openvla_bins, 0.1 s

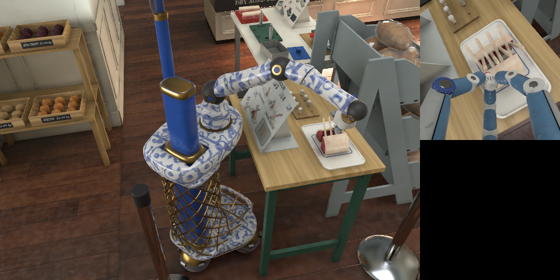R 556 -71 1527, 10 14 99, 64 75 -17, 16, tips 0 -16 146, 14 8 147, -14 8 146. Base. Camera 1182, -5 -75 -66

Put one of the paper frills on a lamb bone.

128 129 132 131 130 127 2 128 128 128 128 128 128 128 128 128 128 128 128
